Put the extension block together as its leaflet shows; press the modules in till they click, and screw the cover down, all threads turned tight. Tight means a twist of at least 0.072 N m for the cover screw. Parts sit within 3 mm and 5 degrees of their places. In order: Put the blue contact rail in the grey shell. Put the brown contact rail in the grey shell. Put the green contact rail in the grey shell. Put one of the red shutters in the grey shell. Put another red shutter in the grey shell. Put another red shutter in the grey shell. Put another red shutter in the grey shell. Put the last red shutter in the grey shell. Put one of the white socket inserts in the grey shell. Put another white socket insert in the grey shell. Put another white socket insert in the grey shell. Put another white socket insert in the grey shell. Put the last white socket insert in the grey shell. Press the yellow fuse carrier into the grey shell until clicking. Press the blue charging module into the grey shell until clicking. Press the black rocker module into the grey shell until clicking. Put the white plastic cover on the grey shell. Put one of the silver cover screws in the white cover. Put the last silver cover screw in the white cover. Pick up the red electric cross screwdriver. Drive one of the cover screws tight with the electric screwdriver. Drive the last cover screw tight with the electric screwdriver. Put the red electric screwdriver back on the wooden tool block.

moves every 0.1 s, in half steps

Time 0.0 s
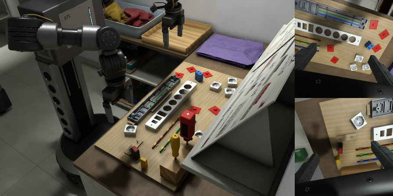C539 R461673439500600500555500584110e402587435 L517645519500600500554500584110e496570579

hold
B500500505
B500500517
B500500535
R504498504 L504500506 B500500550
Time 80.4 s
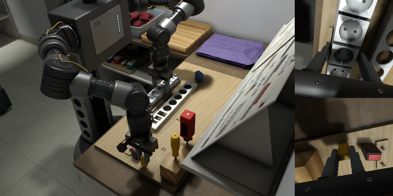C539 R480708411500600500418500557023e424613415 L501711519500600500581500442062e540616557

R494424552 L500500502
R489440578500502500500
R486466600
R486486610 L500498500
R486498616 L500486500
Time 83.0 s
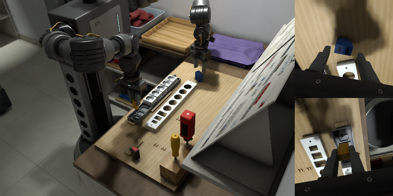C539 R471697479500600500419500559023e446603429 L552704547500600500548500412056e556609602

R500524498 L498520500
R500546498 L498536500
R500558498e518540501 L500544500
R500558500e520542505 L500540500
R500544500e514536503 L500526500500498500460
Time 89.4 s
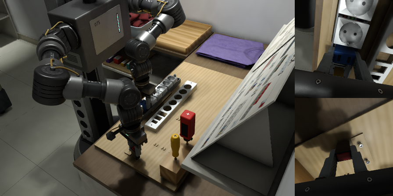C539 R472712423500600500433500575029e418617412 L480712491500600500581500442039e516619533

hold
L502508500
L502504500
L500500500
L500496500
hold
R500502500
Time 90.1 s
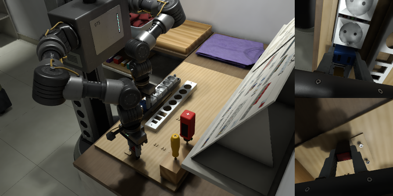C539 R472712423500600500433500575029e418617412 L480712491500600500581500442039e516619533

hold
hold
L500498500500500500513
hold
hold
hold
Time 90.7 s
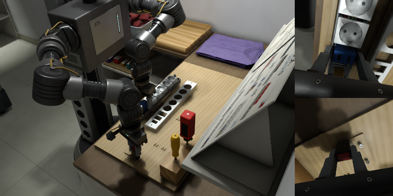C539 R472712423500600500433500575029e418617412 L480711491500600500581500442052e516619533

R500494500 L502492500e496486500
R500480500 L502478500
R502456508 L502462502
R501428520500498500500 L502454502
R502418544500494500500e502446512 L518460505500500500524
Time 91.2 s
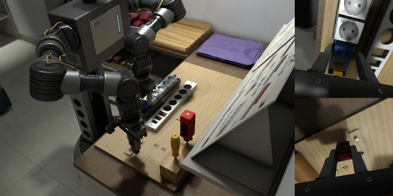C539 R472703426500600500433500574029e417613413 L481704491500600500581500442052e516613535

R505428572500492500500 L542478508
R508454596500490500500e533450523 L574494513
R510480610500490502500e551458528 L601500518
R510494618500488502500e563468530 L615506520
R508500620500488500500e571478535 L617518522
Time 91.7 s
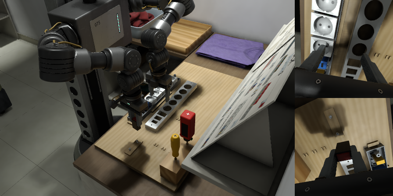C539 R473695450500600499427501568029e425602418 L501703494500600500581500442076e526611543

R508500620502488500500 L597530518
R508500620502488500500 L572536513
R508500618502488500500 L542532508
R508500612502488500500
R504504596502490500500
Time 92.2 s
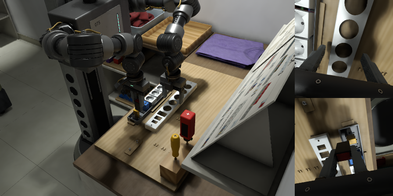C539 R475695477500600500420500561029e444599430 L514710497500600500581500441076e534615549

R504508568 L500500500
R501510540500496500500
R501506518
hold
hold
R500500500
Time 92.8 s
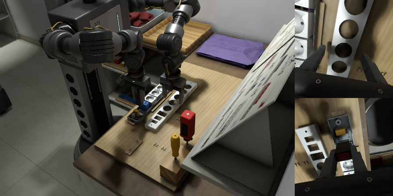C539 R475696485500600500419500559029e453600436 L514710497500600500581500442076e534615549

hold
hold
R500500498
R500500498
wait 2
R500510498 L500506500
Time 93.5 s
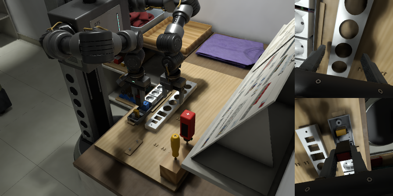C539 R475697484500600500419500559029e452600435 L514710497500600500581500442076e534615549

R500524498 L500514500
R500544498e514532499 L500526500
R500558500e520544501 L500534500
R500556500e518544501 L500530500
R498546500e512538498 L500520500500500500460
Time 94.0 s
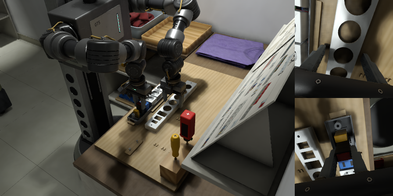C539 R476708484500600500419500559029e456608435 L514716497500600500581500442076e534619548

R498532500 L500510500500500500460
R498524500 L498504500500500500460
R500524500 L500502500500500500460
R500528500 L502502498500500500490
L504502498500500500490
L502502498500500500490
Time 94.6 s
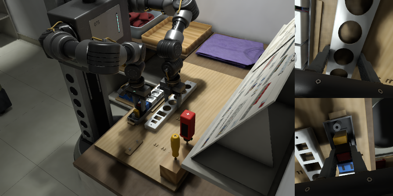C539 R475710484502600498419503559029e457611435 L514717497500600500581500442057e533620548

R500524498
R500520498
R500516498
R500512500
hold
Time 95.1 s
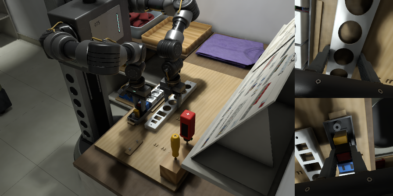C539 R475709484501600499419502559029e456611435 L514717497500600500581500442057e534620548

hold
R500512500
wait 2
R500496500
R500480500
R500456500500500500500
R500440500
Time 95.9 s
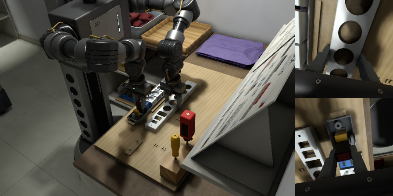C539 R476704484501600499419501559029e455608435 L514717497500600500581500442057e534620548

R500442500500500500500
R500454500
R500474500502500502500
R500490500
hold
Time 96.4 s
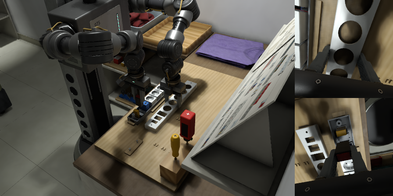C539 R475697484500600500419500559029e452600435 L514717497500600500581500442057e534620548

hold
R500510500
R500524500e512514506
R500544500
R500558500
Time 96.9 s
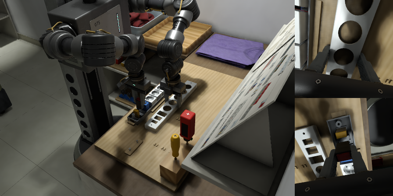C539 R475702484500600500419500559029e453603435 L514717497500600500581500442057e534620548

R498558500
R498548500
R500532500
R500524500
R500518500
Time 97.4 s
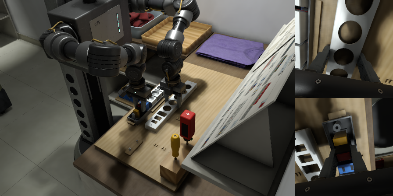C539 R475711484500600500419500559029e456612435 L514717497500600500581500442057e534620548

R500520500
hold
hold
R500506500
R500502500
R500498500
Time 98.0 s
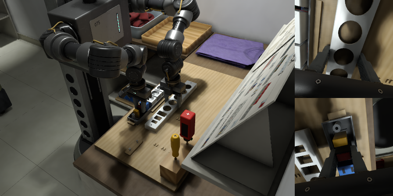C539 R475712484500600500419500559029e457613435 L514717497500600500581500442057e534620548

R500496500
R500494500
hold
R500496500
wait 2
R500498500500500500513
hold
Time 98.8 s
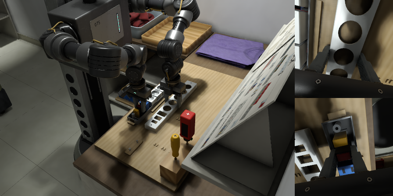C539 R475711484500600500419500559029e456612435 L514717497500600500581500442057e534620548

hold
hold
hold
hold
R500494500
R500480500
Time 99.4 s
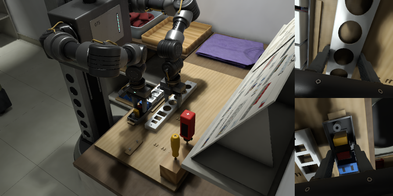C539 R475710484500600500419500559042e456612435 L514717497500600500581500442057e534620548

R500464498
R498454496
R497458480500500500480
R492476458e459476476
R487490429 L502494500
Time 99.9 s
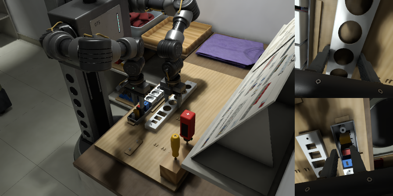C539 R474702479500600500419500559022e451605432 L514717497500600500581500442057e533620548

R482498403 L502478500
R478500389 L498452502
R476500385 L488422506498500498500
R476500385e408506455 L469412519496500494500e495432516
R478502383e411506463 L447422536492500490500e495434516
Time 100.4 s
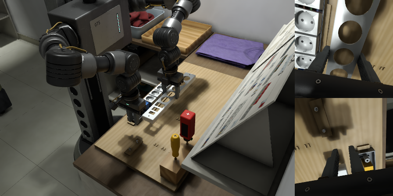C539 R470702453500600501419500559022e429606419 L511702499503600498581496442057e534611550

R478514387e423514469 L426450549491500486500e486446505
R478532393 L416476555489500486500e468446489
R481544409 L422498549491500486500e461458477
R486546433 L440512540494500490500e465482473
R493534462 L463516525496500496500e479504479
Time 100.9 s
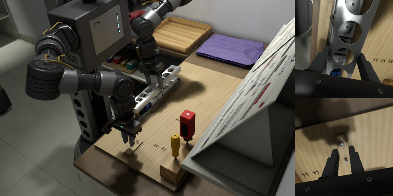C539 R465709432500600501419499559022e415612413 L495699509514599491580483443057e527601548

L486510511
L498504504500500500500
hold
hold
hold
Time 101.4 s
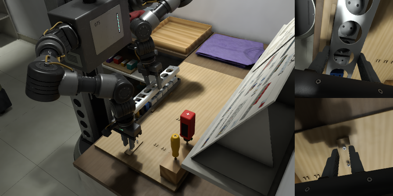C539 R465711430500600500419500559022e414613412 L493700510514598490580483443057e526601546

hold
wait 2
R500500502
hold
hold
R500504502 L500504500
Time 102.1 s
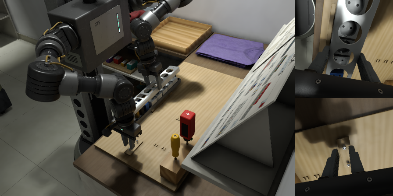C539 R465711430500600500419500559022e415613412 L493700510514598490580483443057e526601546

R500510502 L498510500
R500518500 L498518500
R500522500 L498522500
R500520500 L500518500
R500514500500500500478 L500512500
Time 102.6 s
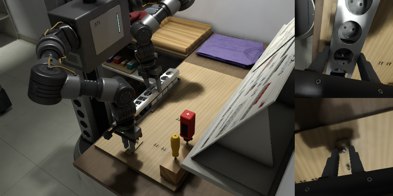C539 R465715430500600500419500559022e416616412 L493704510514598490580483443057e526605545

R500508500 L504506498
L506504496502502502500
L506506496504502506500
L504508498508500510500
L502512500508500510500
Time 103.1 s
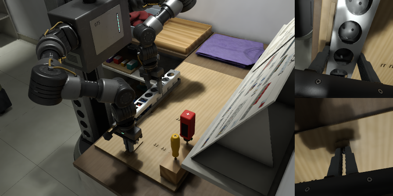C539 R465716430500600500419500559008e416616412 L494706510510599493580488442057e528607546

L498512502506500508500
L498514502504500506500
L498512502
L500510502
L500506500
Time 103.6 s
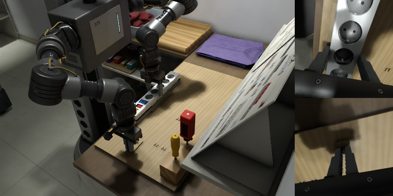C539 R465716430500600500419500559008e416616412 L493709510506600496581492441057e530610547

L502502498
L504500498502500502500
L504502498504500504500
L502504498506498506500
L500506500506500506500
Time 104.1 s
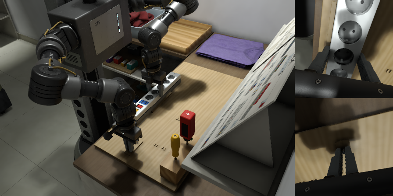C539 R465716430500600500419500559008e416616412 L494709510503600497581496441057e531611548

L500508500508500506500
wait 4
L500508502
R500502498
hold
hold
L500504500
L500500500500500500500
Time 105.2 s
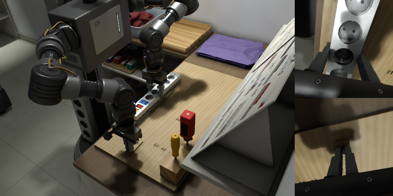C539 R465716430500600500419500559008e416617412 L494709509500600499581499441057e532612548

L500498500
L502500500502498498500
L502502500
L500504500502500500500
L500506500
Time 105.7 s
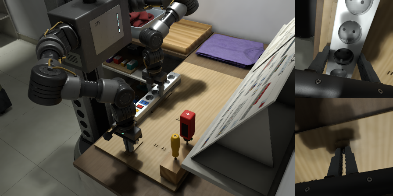C539 R465716430500600500419500559008e416617412 L494710510501600500581500442057e532612548

hold
hold
L500502500
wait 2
R500488500 L500502500498500500515
R500472500
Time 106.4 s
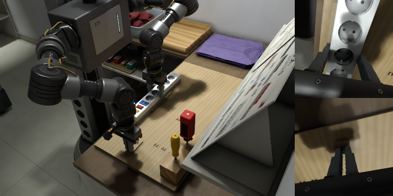C539 R465715430500600500419500559008e416616412 L494710510501600501581500441057e531612548

R502444506
R501426516
R503426538
R504440564e517456515
R505468588e541466520
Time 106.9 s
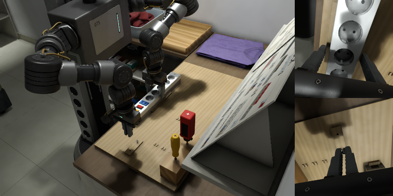C539 R466700439500600500419500559008e415608414 L494710510500600500581500441072e532613548

R508486604500500500500 L502498500
R508498612 L502486500
R508500614 L502472500
R506500610 L510450504e501456516
R506500600 L526440509
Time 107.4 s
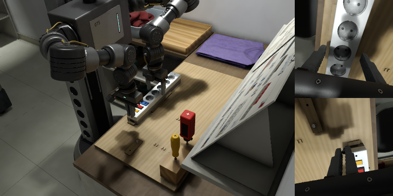C539 R467699462500600499419501559008e432604421 L495706510501600500581499442072e532609549

R503506576 L553450518
R502512550 L581472527
R501512524 L603488532
L609498534
R500500502 L613500536e543496574
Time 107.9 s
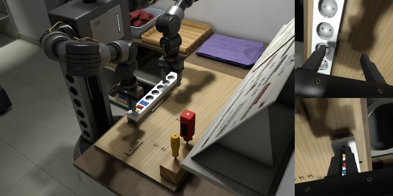C539 R468701474500600500419500559008e442604426 L516699517500600500581500441072e541603564

L613500538e537496571
L615498536e532494567
L615500536
L615500536
L615500536
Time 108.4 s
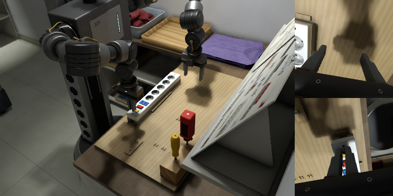C539 R468701474500600500419500559008e442604426 L544699526500600500581500441072e549603580

L613500538
L613500536
L609500536
L601500532e505502516
L577500525
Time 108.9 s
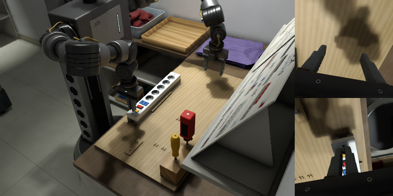C539 R468701474500600500419500559008e442604426 L569699534500600500581500441072e552604588

L551498516
L524498509
R500500500
L500500500
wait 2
L500500500
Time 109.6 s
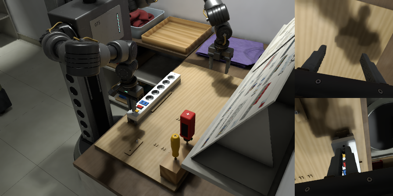C539 R468701474500600500419500559008e442604426 L574699536500600500581500441072e553604589

hold
R500506500
R500512500
R500518500
R500520500e508510502
R500516500
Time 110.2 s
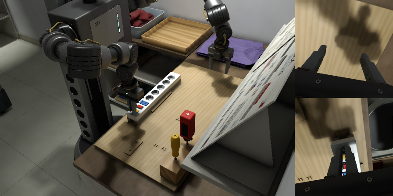C539 R468703474500600500419500559008e443606426 L574698536500600500581499441072e553604589

R500518500
hold
hold
hold
hold
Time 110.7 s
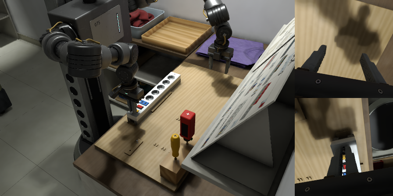C539 R468704474501600500419500559008e443606426 L574699536500600500581499441072e553605589

R498506498
R498498498
R498490498
R498482500
R500482502
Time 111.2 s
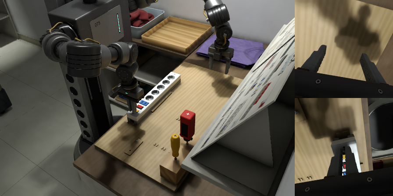C539 R468702474500600500419500559008e442605426 L574699535500600500581500441072e553605589

hold
R500498500
hold
hold
R500504500500500496500
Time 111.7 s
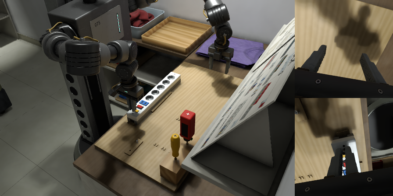C539 R468701474500600500419500559008e442604426 L574699536500600500581500441072e553605589

R500510500498500494500
R500520500
R500528498
R500524500500500498500
R500516500
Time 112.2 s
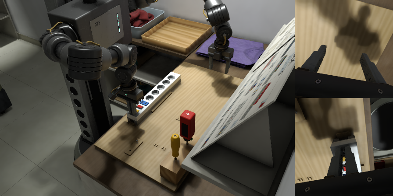C539 R468705474503600499419503559008e443608426 L574699536500600500581500441072e553605589

R500508500
hold
hold
hold
R500498500500500500510
